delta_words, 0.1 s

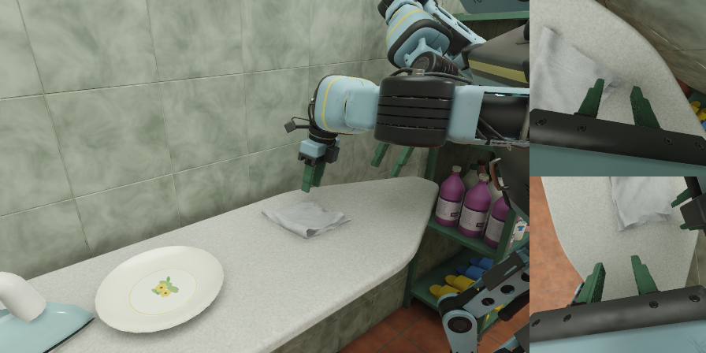R 258 279 684, -39 92 -11, -56 -14 82, 40. L 107 360 774, -18 98 3, 61 8 79, 40. Camera 1287, -1 40 92, 100 3 0

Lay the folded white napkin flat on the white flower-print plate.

R right 0 L right 2 up 5 away 2 tipaway 2 cw 8 tipleft 2
